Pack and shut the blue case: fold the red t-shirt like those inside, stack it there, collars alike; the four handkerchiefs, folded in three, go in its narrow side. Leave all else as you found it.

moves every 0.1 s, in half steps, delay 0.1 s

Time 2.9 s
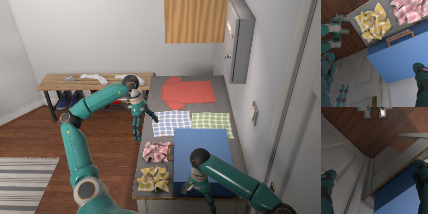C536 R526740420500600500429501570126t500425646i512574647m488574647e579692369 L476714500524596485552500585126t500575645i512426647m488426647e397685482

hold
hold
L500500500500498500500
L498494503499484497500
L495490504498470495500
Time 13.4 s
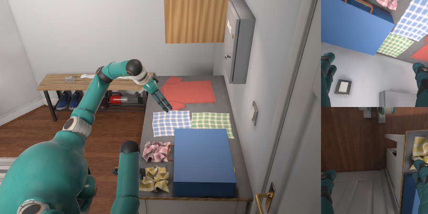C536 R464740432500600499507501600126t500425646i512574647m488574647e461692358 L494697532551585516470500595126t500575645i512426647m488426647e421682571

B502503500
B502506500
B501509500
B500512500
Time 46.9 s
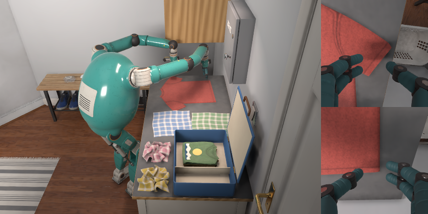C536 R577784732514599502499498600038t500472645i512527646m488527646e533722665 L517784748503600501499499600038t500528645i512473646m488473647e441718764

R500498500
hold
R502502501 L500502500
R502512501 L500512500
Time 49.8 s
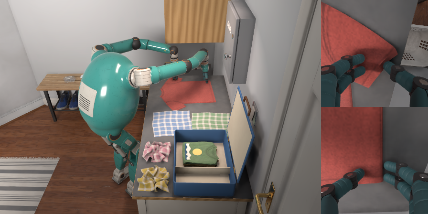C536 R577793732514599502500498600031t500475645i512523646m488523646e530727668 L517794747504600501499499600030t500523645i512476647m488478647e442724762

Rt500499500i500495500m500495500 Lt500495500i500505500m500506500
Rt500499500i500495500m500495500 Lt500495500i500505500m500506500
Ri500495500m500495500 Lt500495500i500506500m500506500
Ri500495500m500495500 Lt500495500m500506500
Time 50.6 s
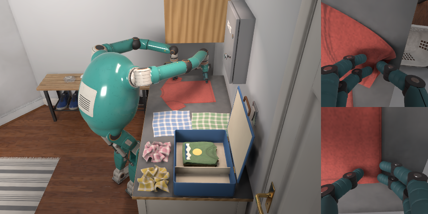C536 R577793732514599502500498600024t500473646i512516647m488511647e531727668 L517794748504600501499499600010t500511645i512479647m488490647e442724762

Ri500493499m500495500 Lt500495500m500505500
Ri500493499m500495500 Lt500495500m500505500
Ri500492499m500495500 Lt500495500m500506500
Rm500495500 Lt500494500m500506499
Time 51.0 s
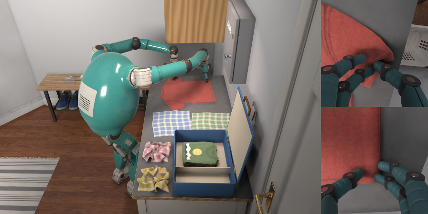C536 R577793733514599503500497600019t500473646i512513647m488506647e531727668 L517794748504600501500499600004t500507646i512478647m488494648e442724762

Ri500493499m500495500 Lt500487493i500511497m500512494
Ri500492499 Lt500475484i500522492m500523488
Lt500467475i500528487m500531481
Ri500492499 Lt500472479i500520491m500530482
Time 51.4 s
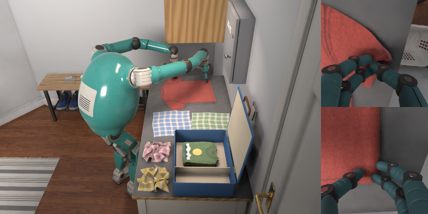C536 R577793733514599503500497600015t500474646i512511648m488501647e531727668 L517794748504600502500498600000t500499643i512489644m488497647e442724763

Ri500491499 Lt500477482m500521486
Lt500479484m500516489
Ri500490498
Rt500513496i500486493m500491495
Rt500526490i500477487m500482489
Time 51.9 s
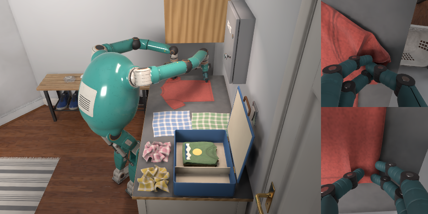C536 R577793733514599504500496600013t500474646i512509649m488500647e531727668 L517794748504600502499498600000t500494640i512488644m488507642e442724763

Rt500533483i500471482m500476484
Rt500525487i500480488m500483489
hold
Rt500521489i500482490m500488492 L500502500t500482486i500518491m500516490
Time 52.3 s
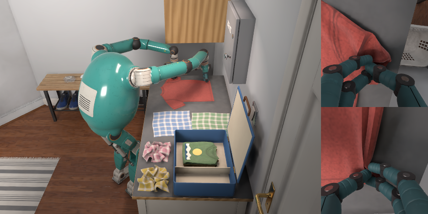C536 R577794732514599503500497600000t500487642i512498643m488490641e531727668 L517794748504600502500498600000t500492639i512490644m488507642e442724762

R501502498t500515493i500485493m500492495
Rt500519491i500483491m500489493
Rt500522488i500481489m500487491 L499502497t500481486i500519491m500517490
Rt500524487i500479488m500486490
Lt500481485m500517489
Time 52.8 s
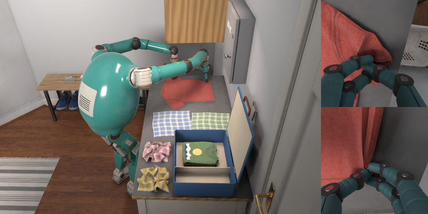C536 R577794732514599502500498600000t500487642i512498644m488490642e531727668 L517794748504600502499498600000t500492640i512490644m488507642e442724762

R499502497i500479487 Lt500480485i500520490
Rt500524486
R502502497
L501502498t500480484
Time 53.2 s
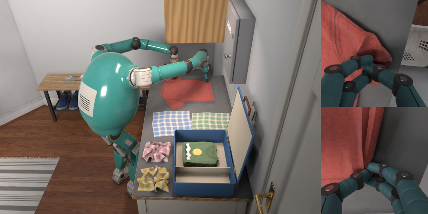C536 R577794732514599502500498600000t500487642i512497644m488490642e531727667 L517794748504600502499498600000t500492640i512490645m488507643e442724762

hold
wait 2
R501496498 L499492497
R501492498 L500484496
R501486498t500522488i500481488m500488491 L500480496
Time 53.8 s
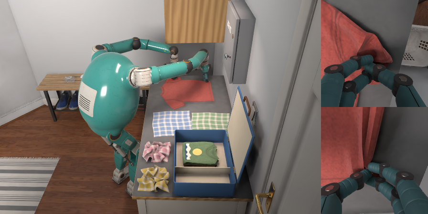C536 R577793732514599502500498600000t500487642i512497644m488490642e532727666 L517794747504600502500498600000t500492640i512490645m488507643e442724762

R498486499t500516492i500485492m500492495 L498480495
R499486497t500511496i500489495m500496498 L500480496
R499486497t500507497i500492496m500499499 L501480494t500483486
R501486498e504486493 L501480494t500483486
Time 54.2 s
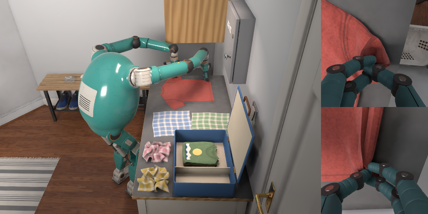C536 R577791731514599502500498600000t500486643i512497644m488491642e533726665 L517789746504600502500498600000t500489639i512495643m488508642e442721763

R500488500t500508497m500497498 L500482496t500484487
R501492498 L499488497
Lt500512505i500493503m500491503
hold
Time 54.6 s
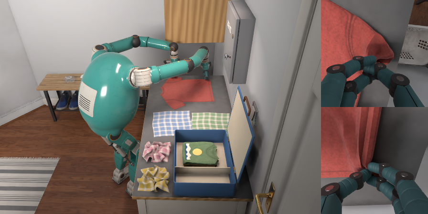C536 R577788731514599502500498600000t500486643i512497645m488492643e534723664 L517786745504600502499498600000t500489639i512495643m488509642e442719763

Lt500510504i500495502m500493502
Lt500503502i500501500m500498501
Lt500504502i500499500m500497501
Lt500507503i500496501m500494502
Lt500511504i500493502m500492503
Lt500512505i500491503m500490504
Lt500512506
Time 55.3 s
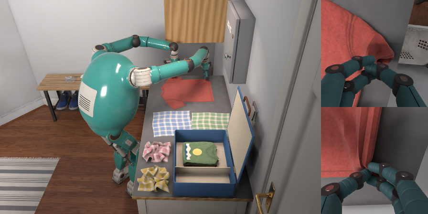C536 R578788731514599502500498600000t500486643i512497645m488492643e534723664 L517786745504600502499498600000t500493638i512493643m488506642e442719763

Lm500490505
Li500491503
Lt500512505i500491503m500490505
Lt500513505i500491503
hold
Lt500510504
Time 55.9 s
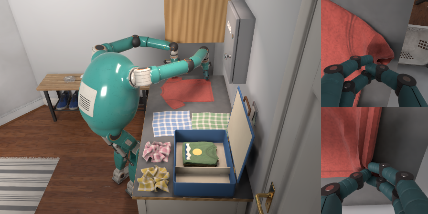C536 R578788731514599502500498600000t500486643i512497645m488492643e534724664 L517786745504600502499498600000t500495639i512487646m488507642e442719763

R499498497503500499500 L500494491i500499500e504488497
R500496491505500498500 L500480475504500500500t500509504i500501500
R501494482509500500500 L499468461509500500500t500509504
R500494479511498501500 L500466454512500500500i500502500
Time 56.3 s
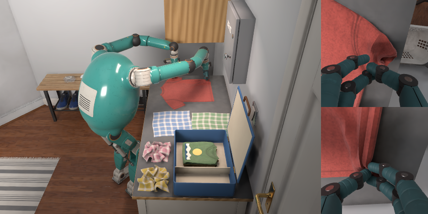C536 R578787729515599505500495600000t500486643i512497645m488492643e535723661 L517783742504600504499496600000t500496639i512484647m488508642e443717762

R501494482509498500500 L500472454510500499500
R500496484509500500500i500491496 L500480459509500500500m500488506
R501496487510500499500 L501486462509500500500
R501498487510500499500 L502488460509500500500
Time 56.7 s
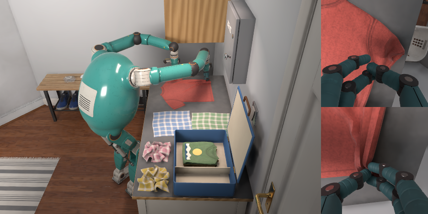C536 R578786726515598512499488599000t500486643i512497645m488492643e540723651 L517777732504599511499489599000t500496638i512486647m488508642e446712758

R501498487509500500500t500509496 L499490461509500500500t500509503i500501499
R499498486509498500500 L499490461510500499500
R499500486511498501500 L500492463510500499500
R500500484512500500500 L499500461509500500500t500508504
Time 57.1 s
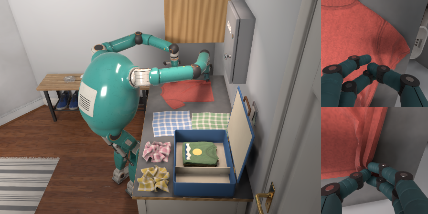C536 R577786723515597519498481598000t500486643i512497645m488492643e543723643 L517775724505598518499482598000t500497638i512487646m488509642e450710753

R500502484512500500500 L502508460509500500500
R502502485512498500500 L502510460512500500500
R502504485512498500500 L501510462512500500500
R500504484513500501500 L499510461512500500500
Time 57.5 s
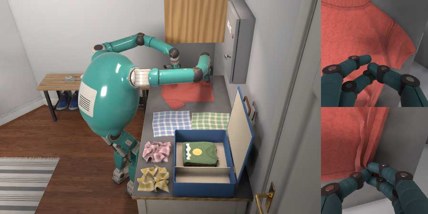C536 R578786720515595527498473596000t500486643i512497645m488492643e544724635 L517776716505596526499474597000t500497638i512487646m488509642e454709747

R500504484514500499500 L500514459512500500500
R500504484514498499500 L500522459513500498500
R501508482516498500500 L502530460513500498500
R501510482516498500500 L502532460514500499500
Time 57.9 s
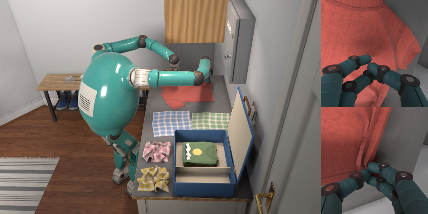C536 R578787717516591537497463593000t500486643i512497645m488492643e545725626 L517780707506594534499466594000t500497638i512487646m488509642e458710738

R499510481519498499500e499500452 L500536459514500499500
R499514481522498498500 L499538461517500498500
R501514482519500499500t500511495i500490494m500495497 L500534470514498499500
Rt500509496i500491495m500497498 L502518485507500499500
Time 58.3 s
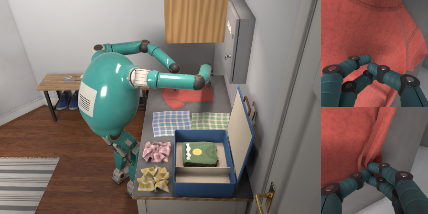C536 R577790713516585550495450587000t500486643i512497645m488492643e545726615 L517788699506589545499455589000t500497638i512487646m488509642e462714726

Lt500507503
L499500502500500500500
hold
hold
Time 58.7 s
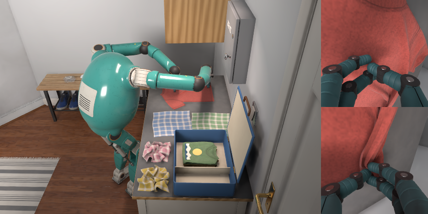C536 R577790713516584552496448585000t500486643i512497645m488492643e545727613 L517789698506588547498453588000t500497638i512487646m488509642e463716723

Lm500487507
L499498502t500508504
L496482519490500501500t500515505i500495501m500479508
L492462539478500502500t500531506i500484502m500467509
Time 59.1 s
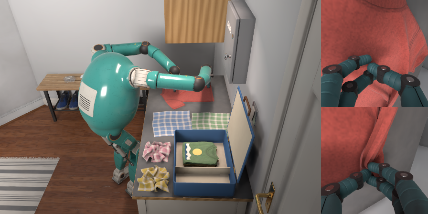C536 R578790712516584552496448585000t500486643i512497645m488492642e545727613 L517789698506589546499454589000t500498638i512487646m488510642e463716723

L491452550474500502500t500542505i500477501m500453508
L491452550474500502500i500480500m500454509
L492452548474502502500t500525502m500469503
L491452550474502502500m500485498
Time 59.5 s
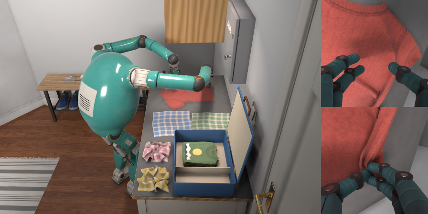C536 R578790713516584552495448585000t500486643i512497645m488492642e545727613 L515779708506596529499471596050t500535643i512465647m488471650e458711739

L491452550473500503500t500503501m500493498
L491452550473500503500
L491452550474500502500m500499499
L490454547476500503500t500499501
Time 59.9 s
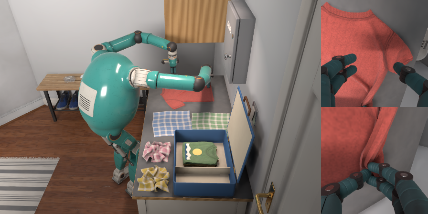C536 R578790712516584552496448585000t500486643i512497645m488492642e545727613 L513768718504599509500491600062t500541644i512462647m488461648e449708754

L494470531483500502500m500500499
hold
hold
hold
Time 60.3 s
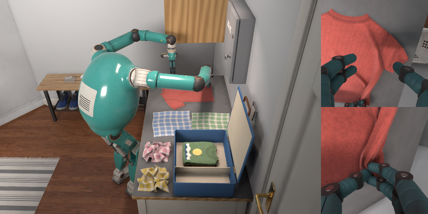C536 R578790712516584552496448585000t500486643i512497645m488492642e545727613 L512763724504600499500501600061t500540645i512462647m488462647e444707760

hold
Lt500504502i500496501m500496500
Lt500514504i500484503m500485502
Lt500524503i500474502m500475502
Lt500528500i500474500m500475500
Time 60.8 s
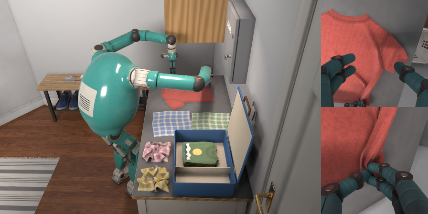C536 R578790712516584552496448585000t500486643i512497645m488492642e545727613 L512763724503600499500501600071t500545647i512457648m488457648e444707760

Lt500519498i500479497m500478497
Lt500512497
hold
Li500497499
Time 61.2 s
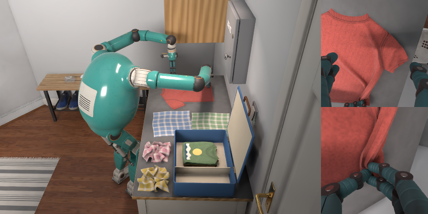C536 R578790713516584552496448585000t500486643i512497645m488492642e545727613 L512763724503600500500500600126t500572647i512429647m488428647e444707760

Lt500498499i500503500m500503500
L503506506t500489500i500512500m500512500
L506514515t500489500
L508520518t500490499i500511499m500511499
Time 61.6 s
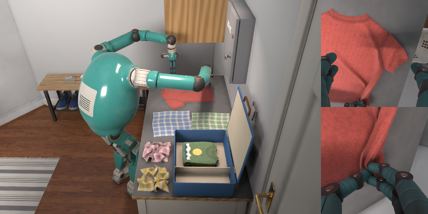C536 R578790712516584552496448585000t500486643i512497645m488492642e545727613 L513764724503600500500500600122t500570646i512432647m488431647e444707760

L511520517t500493499i500511499m500511499
L511518517t500494500i500511500m500511500
L509516517t500494500i500512500m500512500
L509518517t500494500i500513500m500513500
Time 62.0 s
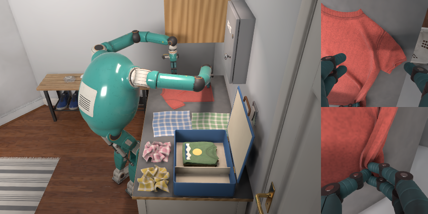C536 R578790712516584552496448585000t500486643i512497645m488492642e545727613 L515768728503600500500500600095t500559646i512447646m488446646e444710760

L511518517501500503500t500492500i500512500m500512500
L511518517t500492500i500512500m500512500
L509518517t500491500i500505500m500505500
L508518518t500491500i500505500m500505500
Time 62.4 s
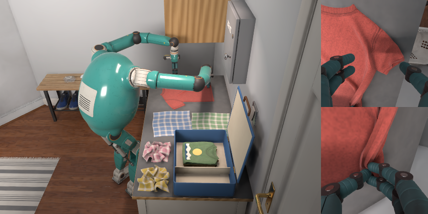C536 R578790712516584552496448585000t500486643i512497645m488492642e545727613 L517771732502600500500500600073t500550646i512461646m488460646e445712759

L508518518t500491500i500504500m500504500
L509518517t500490500m500504500
L511518517t500494499i500506499m500506499
L510518515t500498500i500501500m500501500
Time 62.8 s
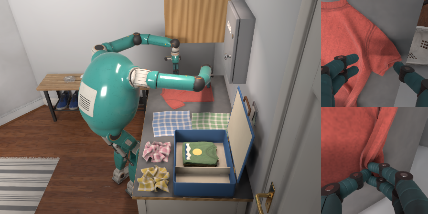C536 R578790713516584552496448585000t500486643i512497645m488492642e545727613 L518776735502600500500500600057t500539646i512466647m488466647e446714759

L508520514t500493499i500505499m500505499
L507520513499500502500t500482496i500512498m500512498
L507522513t500498500i500498500m500499500
L508522511t500504501i500495501m500495501
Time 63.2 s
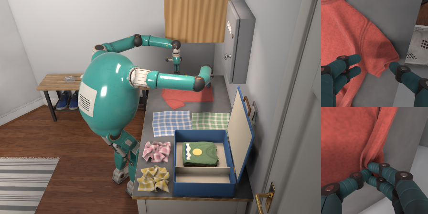C536 R578790712516584552496448585000t500486643i512497645m488492642e545727613 L520780739501600500500500600041t500530644i512472645m488472645e447716758

L507522513502500501500
L507520513
L507520513
L508520511
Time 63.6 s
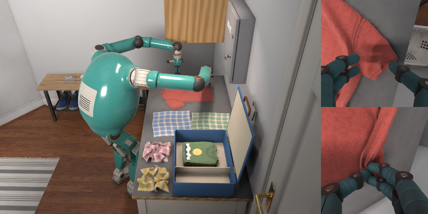C536 R578790712516584552496448585000t500486643i512497645m488492642e545727613 L522784741500600500500500600049t500533645i512468646m488467646e448719756

L508518511500500500500
L505512507
hold
hold
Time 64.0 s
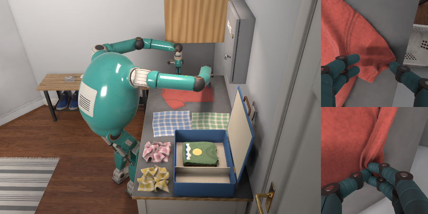C536 R578790712516584552496448585000t500486643i512497645m488492642e545727613 L523788743500600500500500600049t500534645i512467646m488467646e449721755

hold
L497508498
L495516497
L495518497
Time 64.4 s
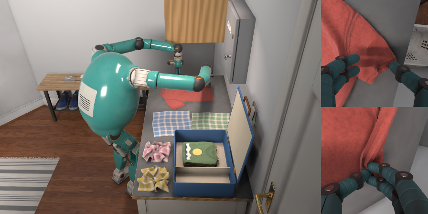C536 R578790712516584552496448585000t500486643i512497645m488492642e545727613 L523789743500600500500500600049t500534645i512467646m488467646e449721755

L495516497
L497514498
L499512502
L500512500
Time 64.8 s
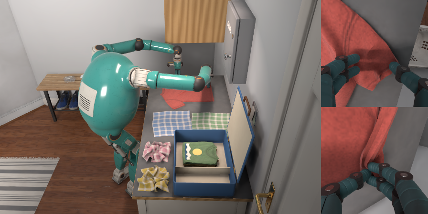C536 R578790712516584552496448585000t500486643i512497645m488492642e545727613 L522793743500600500500500600049t500534645i512467646m488467646e448723756

L500512500
hold
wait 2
Lt500496500i500504500m500504500
Lt500488500i500512500m500512500
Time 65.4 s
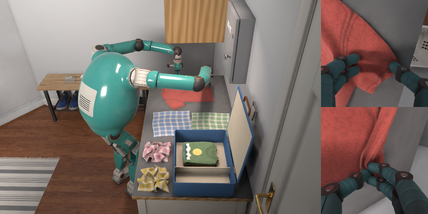C536 R578790712516584552496448585000t500486643i512497645m488492642e545727613 L522794743500600500500500600049t500534645i512467646m488467646e448724755

hold
L500502500t500488500i500512500m500512500
Lt500493498i500505499m500505499
Lt500480492i500515495m500515495
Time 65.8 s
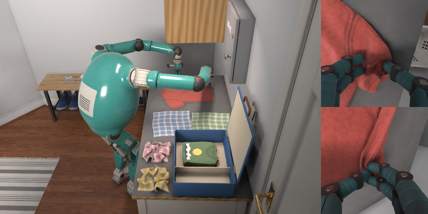C536 R578790712516584552496448585000t500486643i512497645m488492642e545727613 L522794743500600500500500600028t500522645i512477647m488477647e448724755

Lt500470484i500524490m500524490
Lt500472485i500524490m500524490
Lt500484492i500516494m500516494
Lt500490496i500511497m500511497
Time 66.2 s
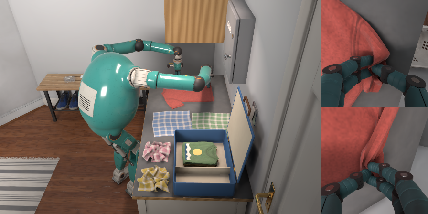C536 R578790713516584552496448585000t500486643i512497645m488492642e545727613 L522794743500600500500500600000t500504638i512491642m488491642e448724755

L501500498t500495499i500507499m500507499
Lt500499501i500503500m500504500
Lt500501502i500501500m500502500
L498500499t500502502i500499500m500501500
Lt500503502i500499501m500500501
Lt500503502i500498502m500499501
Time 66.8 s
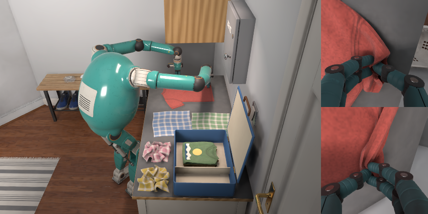C536 R578790712516584552496448585000t500486643i512497645m488492642e545727613 L522794742500600500500500600000t500506642i512491644m488491645e448724755

Lt500503502
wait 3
Lt500498500i500501500m500501500
Lt500488495i500509497m500509497
Lt500478487i500517492m500517492
